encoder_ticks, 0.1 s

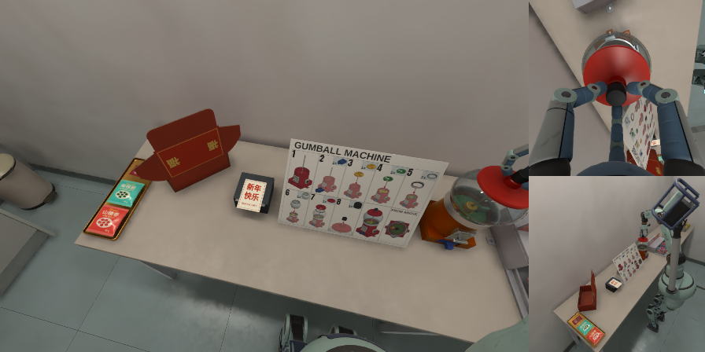R joints 34 26 78 5 70 -167, 461 -298 304, 0 1 -100, -67 74 1, 34, tips 0 -25 147, 21 13 146, -22 13 147. Torso joints 278. Base. Camera 42 226 736, 55 12 -83, 22 -98 0
2431,2344,2930,2108,2848,146,34,0,-25,147,21,13,146,-22,13,147,278,0,0,2048

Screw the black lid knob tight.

2431,2344,2931,2108,2847,203,24,0,-19,147,17,10,146,-18,10,147,278,0,0,2048
